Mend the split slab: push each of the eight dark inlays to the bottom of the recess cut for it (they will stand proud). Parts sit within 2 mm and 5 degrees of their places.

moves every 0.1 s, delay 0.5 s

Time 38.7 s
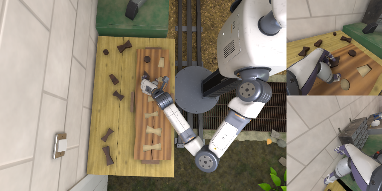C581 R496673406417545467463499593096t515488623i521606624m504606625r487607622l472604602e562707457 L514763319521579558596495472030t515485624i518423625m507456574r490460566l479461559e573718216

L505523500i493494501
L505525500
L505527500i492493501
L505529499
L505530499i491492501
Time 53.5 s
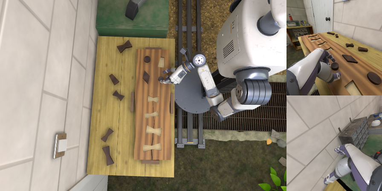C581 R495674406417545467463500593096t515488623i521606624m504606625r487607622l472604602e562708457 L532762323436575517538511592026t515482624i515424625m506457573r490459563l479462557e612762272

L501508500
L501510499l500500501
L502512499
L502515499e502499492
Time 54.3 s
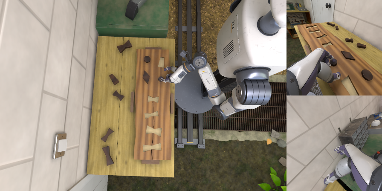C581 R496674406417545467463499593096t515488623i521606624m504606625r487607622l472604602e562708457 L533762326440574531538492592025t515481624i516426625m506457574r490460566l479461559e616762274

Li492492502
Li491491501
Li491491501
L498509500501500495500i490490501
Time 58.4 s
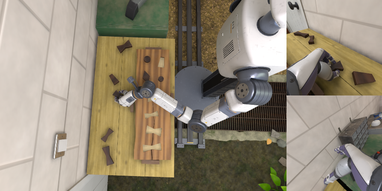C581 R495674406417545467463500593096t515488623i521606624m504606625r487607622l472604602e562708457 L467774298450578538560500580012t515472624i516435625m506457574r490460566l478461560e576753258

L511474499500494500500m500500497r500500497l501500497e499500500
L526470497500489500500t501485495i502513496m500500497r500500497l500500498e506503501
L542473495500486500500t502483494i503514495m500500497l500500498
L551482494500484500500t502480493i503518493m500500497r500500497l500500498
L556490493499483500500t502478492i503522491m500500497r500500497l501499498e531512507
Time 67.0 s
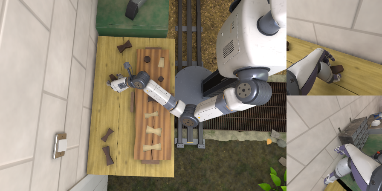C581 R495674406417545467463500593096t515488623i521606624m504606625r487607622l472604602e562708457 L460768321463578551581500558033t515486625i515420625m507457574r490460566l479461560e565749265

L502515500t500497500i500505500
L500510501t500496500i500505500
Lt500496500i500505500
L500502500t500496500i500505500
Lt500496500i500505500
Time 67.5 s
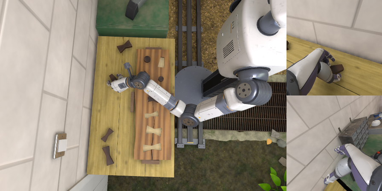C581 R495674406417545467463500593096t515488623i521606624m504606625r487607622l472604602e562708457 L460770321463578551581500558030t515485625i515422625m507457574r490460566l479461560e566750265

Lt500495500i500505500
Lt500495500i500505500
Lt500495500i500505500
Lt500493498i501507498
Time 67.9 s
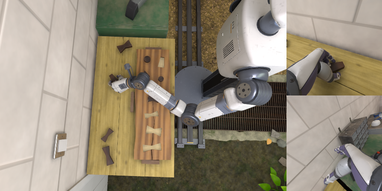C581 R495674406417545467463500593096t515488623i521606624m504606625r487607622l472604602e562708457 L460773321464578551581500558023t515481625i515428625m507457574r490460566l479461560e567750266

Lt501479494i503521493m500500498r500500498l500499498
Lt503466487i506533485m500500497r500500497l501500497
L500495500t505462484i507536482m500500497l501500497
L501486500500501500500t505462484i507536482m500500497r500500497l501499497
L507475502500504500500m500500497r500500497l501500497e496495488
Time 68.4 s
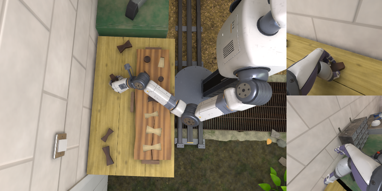C581 R495674406417545467463499593096t515488623i521606624m504606625r487607622l472604602e562708457 L460774321464578551581500558016t515476625i515433626m507457574r490460566l479461560e567750266

L517467505500510500500m500500497r500500497l500500498
L528468509500513500500m500500497r500500497l500500498
L539476512500515500500
L545486515500515500500m500500497r499499497l500499498
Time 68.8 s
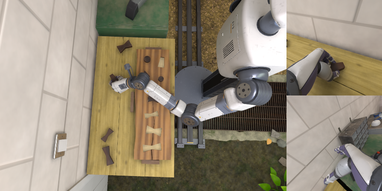C581 R495674406417545467463500593096t515488623i521606624m504606625r487607622l472604602e562708457 L460773321464578551581500558013t515474624i515435625m507457571r490460563l479461557e567750266

L548492516500516500500e517501478
L548496516500516500500e517500479
L549499516500516500500m500499498r500499499l500499499e518499480
L548499516501515500500e517499483
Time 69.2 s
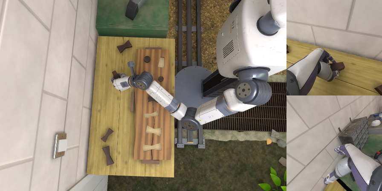C581 R495674406417545467463500593096t515488623i521606624m504606625r487607622l472604602e562708457 L467761323469578555587500549013t515473624i516435625m507457567r491460560l479461554e567749260

L548499517501515500500e516499484
L548499516500515500500m500499499r500498499l500499499
L549500517500516500500
L546500516500515500500
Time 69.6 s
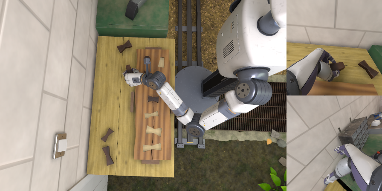C581 R495674406417545467463500593096t515488623i521606624m504606625r487607622l472604602e562708457 L486757330482578560596500529013t515473624i516435625m507457565r490459557l479460552e573749251

L545502515500514499500
L539505513500513500500
L531510511500510500500
L521513507500506500500
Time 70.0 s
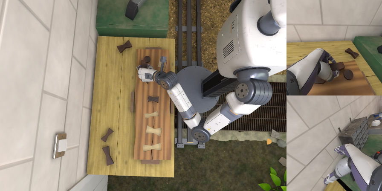C581 R495674406417545467463500593096t515488623i521606624m504606625r487607622l472604602e562708457 L504757336492578563599501511013t515473624i516435625m507456563r490459557l478459551e580749245

L510513503
L503510501500501499500
hold
L499501500
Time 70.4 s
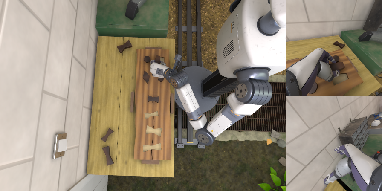C581 R495674406417545467463500593096t515488623i521606624m504606625r487607622l472604602e562708457 L525758343507578562599501488014t515473624i516435625m507455562r490457556l478458551e586749242

hold
hold
L499501499500499500500
L499502499500497499500
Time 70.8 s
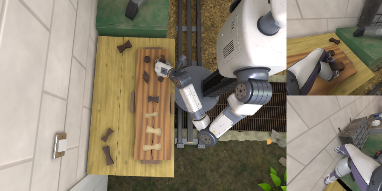C581 R496674406417545467463500593096t515488623i521606624m504606625r487607622l472604602e562708457 L531763345510578562599501483014t515473624i516435625m507455562r490457556l478458551e589749241

hold
L500502500
L500504500499500500500
L500506500e499499498
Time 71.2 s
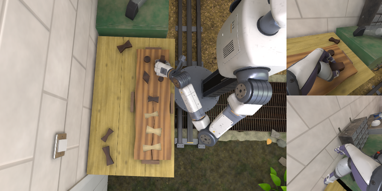C581 R495674406417545467463500593096t515488623i521606624m504606625r487607622l472604602e562708457 L531763345511578562598500483014t515473624i516435625m507455562r490457556l478458551e589749241

L500508500
L500510498
L500514498
L499516498
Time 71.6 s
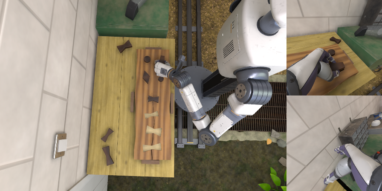C581 R495674406417545467463500593096t515488623i521606624m504606625r487607622l472604602e562708457 L531764345510578562599499485014t515473624i516435625m507455562r490457556l478458551e590750241

hold
L500515499
hold
hold
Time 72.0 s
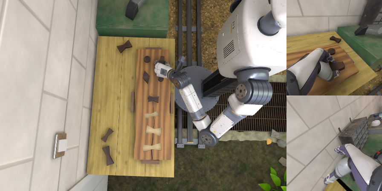C581 R496673405417545467463499593096t515488623i521606624m504606625r487607622l472604602e562708457 L531766345509578562599500485013t517473624i516435625m507455562r490457556l478458551e590750241

L500508500499500499500t500480494i502519493
L500502500500500500500t499500500i500501500
L500500500t500502500i500498500
L500498500t500504500i500496500
L501490500500500498500t499507500i500492500m500501503r500501502l500501501
L502482501500500496500t498507500i499491500m500501506r500503503l501503503
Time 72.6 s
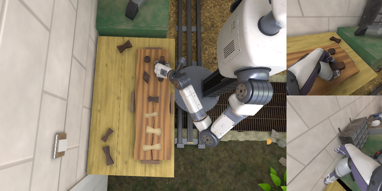C581 R496674405417545467463499593096t515488623i521606624m504606625r487607622l472604602e562708457 L531766345509577563599501485014t518474624i517436625m507455562r490457556l478458551e591749240

L508483501499500495500t498503500i499495500r500502506l500502504
L514489502499500495500t498500500i499499500m499500506r500501504l501501506
L517496502499500496500t498498500m499500506
L516500501500500497500r500500502l501500504
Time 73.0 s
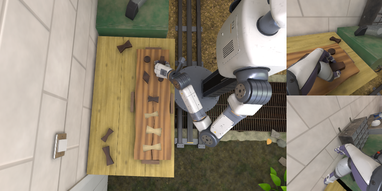C581 R495674406417545467463500593096t515488623i521606624m504606625r487607622l472604602e562708457 L531766345509577563599501485018t518477624i517433625m507455562r490457556l478458551e591749240

L510503500500500498500m500500503r500500502l500500502
L503506500r500500502
L499510499r500500502l500500501
L499512498r500500502
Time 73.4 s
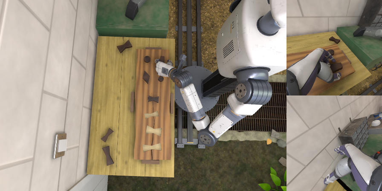C581 R495674406417545467463500593096t515488623i521606624m504606625r487607622l472604602e562708457 L534760345513577562599495485027t516482624i516425625m507456569r490460561l478460555e589749241

L500515498r500500502
L501519498i498498501
L501522497498500498500
L500524497e503499497
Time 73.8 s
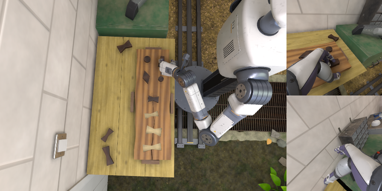C581 R496674406417545467463499593096t515488623i521606624m504606625r487607622l472604602e562708457 L538760345516577562599492485025t515481624i515426625m506456574r490460563l479460559e591750241

Li496495501
L502521498
L502521499i494492501
hold
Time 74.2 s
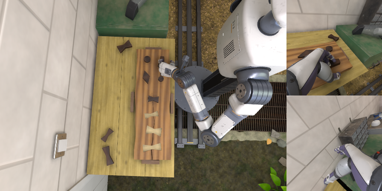C581 R496674406417545467463499593096t515488623i521606624m504606625r487607622l472604602e562708457 L538762345514576564599494485025t515481624i518426625m506456574r490460566l479460559e593750240

Li493491501
L499511500497500496500t500512500i490477500
L496494501499499499500t500524500i490461497
L484485506500495500500t500529499i489451490
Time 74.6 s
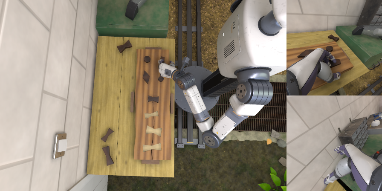C581 R496673405417545467463499593096t515488623i521606624m504606625r487607622l472604602e562708457 L537764345512575565599497485023t515481624i519430625m506456574r490460566l479460559e594749239

L469485514500490500500i494464488
L460491520498487500500i503497499
L458498522497486501500i505508504
L456502523498485501500i505508505e478510547
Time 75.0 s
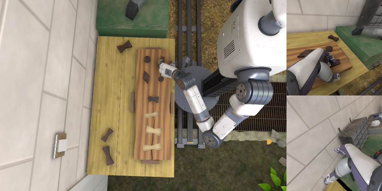C581 R496673406417545468463499593096t515488623i521606624m504606625r487607622l472604602e562708457 L538763345513575565599497484030t515487625i516427625m506456574r490460566l479460559e594749239

L455504523498485500500e478506546
L454505523498485500500e471499541
L454504522497485501500e468494537
L454504522497484501500e471492538
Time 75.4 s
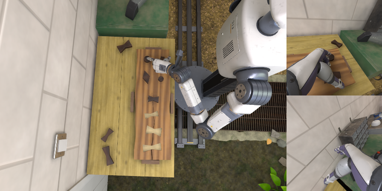C581 R495674405417545468463499593096t515488623i521606624m504606625r487607622l472604602e561708457 L525759351503576565600498498074t515512623i511389621m506456574r490460566l479460559e588754249

L455504522498485500500e476492543
L456504522498485500500e479490545
L458506521498486500500e475485538
L465508518498488500500e471480525
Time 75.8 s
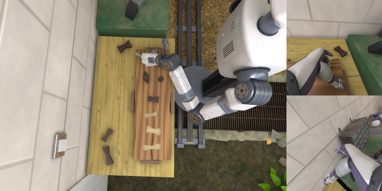C581 R495674406417545468463499593096t515488623i521606624m504606625r487607622l472604602e561707457 L506760360489578562598498519072t515512623i515395624m506456574r490460566l479460559e578756268

L471511514499490500500e473480516
L481513508499494500500e481486508
L491513504e489492502
L498510501e496497497
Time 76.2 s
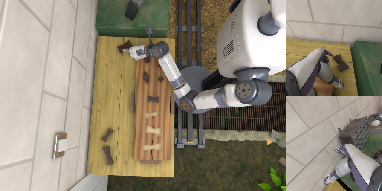C581 R495674406417545468463499593096t515488623i521606624m504606625r487607622l472604602e561708457 L487762368477580556592499539072t515512623i515394623m506456574r490460566l479460559e567752284

Le499499498
hold
hold
hold
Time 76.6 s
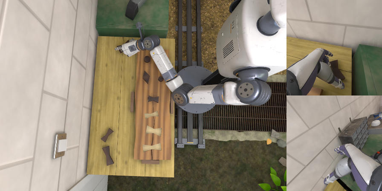C581 R495674406417545468463499593096t515488623i521606624m504606625r487607622l472604602e561708457 L476767374471581551587500550072t515512623i515394623m506456574r490460566l479460559e557745292

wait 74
L500504500500499500500e498498498
L499507500e496497497
L499508500e495497496
L500506500e495497496
hold
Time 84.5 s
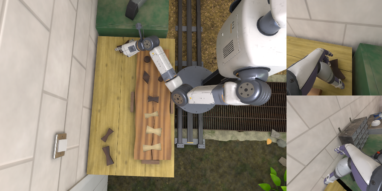C581 R495674406417545467463500593096t515488623i521606624m504606625r487607622l472604602e562708457 L476768374471581551587500550072t515512623i515394623m506456574r490460566l479460559e556744292

hold
hold
hold
hold
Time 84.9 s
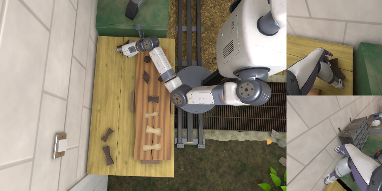C581 R495674406417545467463499593096t515488623i521606624m504606625r487607622l472604602e562708457 L475771374470581551586500551072t515512623i515394623m506456574r490460566l479460559e554743291

hold
L500503500t500494501i500506501
L500506500t500491501i500511502
L500506500t500492501i500510502
L500504500t500494501i500508501
L500502500t500495500i500505500
Lt500499500i500499500
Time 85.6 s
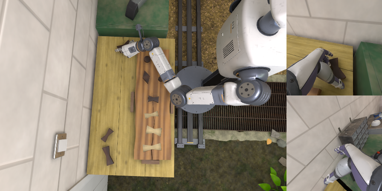C581 R495674406417545467463500593096t515488623i521606624m504606625r487607622l472604602e562708457 L475771374470581551586500550072t515512623i515394623m506456574r490460566l479460559e554743290

Lt500485501i500514501m500500499r500500499l500500499
Lt501469500i502531500m500500497r500500497l500500497
Lt502457496i503543495l501500497
Lm500500497r500500497
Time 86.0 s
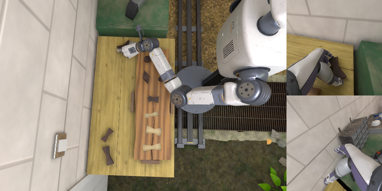C581 R495674406417545467463500593096t515488623i521606624m504606625r487607622l472604602e562708457 L475773374470581551586500550057t515503625i515406626m506456574r490460566l479460559e554743290

Lt502457495i503542494m500500497r500500497l501499498
Lm500500497l500500498
Lt502458495m500500497r500500497l500500498
L500496500m500500497r500500497l500500498
L500488499500501500500
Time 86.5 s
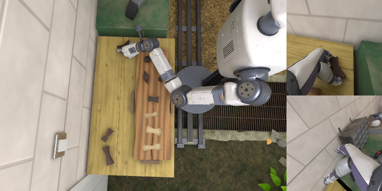C581 R495674406417545467463500593096t515488623i521606624m504606625r487607622l472604602e562708457 L476773374470581551586500550053t515500625i515407626m506456572r490460564l478460558e554743290

L499479494500503500500m500500497r500499498l500499498
L499474485500506500500
L499475479500507500500e492495472
L500481476500506500500m500499498r499499499l500499499e494495471
L500487479500504500500
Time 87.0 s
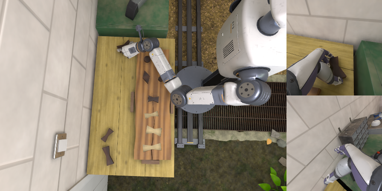C581 R495674406417545467463500593096t515488623i521606624m504606625r487607622l472604602e562708457 L476773374470581551586500550053t515499625i515407626m506456566r490460559l479460554e554743290

L500492485
L500496492r500499499l500500499
L500498497
hold
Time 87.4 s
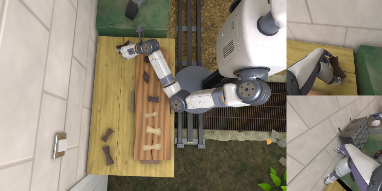C581 R496674406417545467463500593096t515488623i521606624m504606625r487607622l472604602e562708457 L475763367474581553590500544053t515499625i515407626m506456564r491459558l479459552e552742283

hold
B500501500
B500507500
B500518500
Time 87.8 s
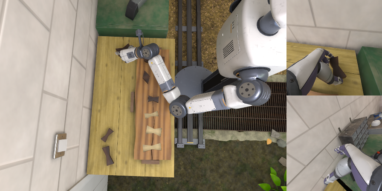C581 R495674406417545467463500593096t515488623i521606624m504606625r487607622l472604602e562708457 L476760362476581554591500541053t515499625i515407626m506455563r490458556l478458551e551741276

B500532500
B500545501
B500554501
B501561501
B501566500
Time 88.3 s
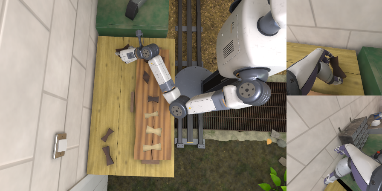C581 R495674405417545467463500593096t515488623i521606624m504606625r487607622l472604602e562708456 L476760361476581553591500541053t515499625i515407626m506455563r490458556l478458551e551741275

B501566500
B501565500
B500559501
B500552501
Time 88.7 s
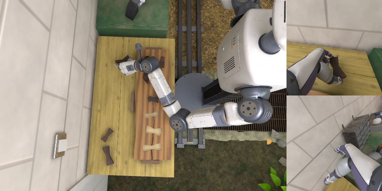C581 R495674388417545467463500593096t515488623i521606624m504606625r487607622l472604602e561708439 L475760344476581554591500542053t515499625i515407626m506455563r490458556l478458551e551741259

B501542500
B501530500
B500516500
hold
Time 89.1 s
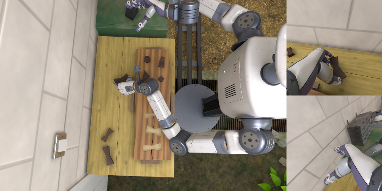C581 R493674360417545467463499593096t515488623i521606624m504606625r487607622l472604602e559708412 L473760317476581554591500542053t515499625i515407626m506455563r490458556l478458551e550741231

Lt504458495
hold
hold
hold
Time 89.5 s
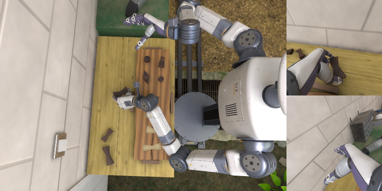C581 R492673341417545467463499593096t515488623i521606624m504606625r487607622l472604602e558708393 L473760297475581554591500542053t515499625i515407626m506455563r490458556l478458551e549741213

hold
hold
hold
hold
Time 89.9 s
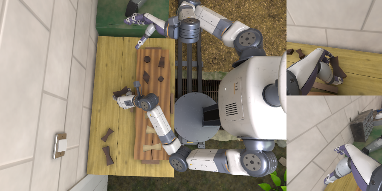C581 R493674342417545467463500593096t515488623i521606624m504606625r487607622l472604602e558708392 L473760298475581554591500542053t516499625i515407626m506455563r490458556l478458551e549741212

hold
L507500491500501500500
L515499482500503500500t501458495
L524499471500508500500
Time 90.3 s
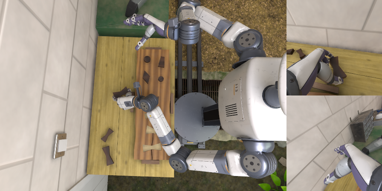C581 R492674341417545467463499593096t515488623i521606624m504606625r487607622l472604602e558708392 L473760297475581554591500542053t516499625i515407626m506455563r490458556l478458551e549741212

L530499463500512500500
L533500457500514500500e521495438
L535500457500515500500e522488436
L535500456500516500500
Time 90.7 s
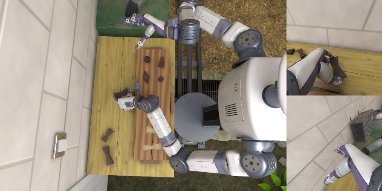C581 R492674341417545467463500593096t515488623i521606624m504606625r487607622l472604602e558708392 L474760295476581554591500541053t516499625i515407626m506455563r490458556l478458551e549741210

L536499456500516499500
L535499457500515499500
L535499457500515500500
L534500458500515500500
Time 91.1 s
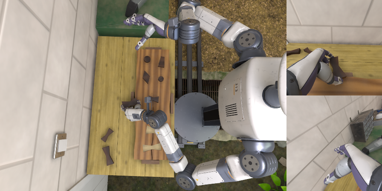C581 R492674341417545467463500593096t515488623i521606624m504606625r487607622l472604602e558708392 L485759282483581557596500528053t515499625i515407626m506455563r490458556l478458551e557742191

L532500460501514500500
L527502466501512499500
L521505472500509499500
L513508483
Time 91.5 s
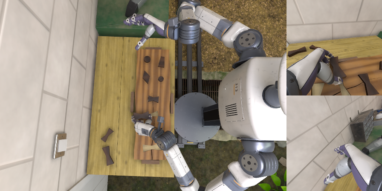C581 R492674341417545467463500593096t515488623i521606624m504606625r487607622l472604602e558708392 L502759263497581559600500505053t515499625i515407626m506455563r490458556l478458551e568734166

L506511492500502500500
L502508498
hold
hold
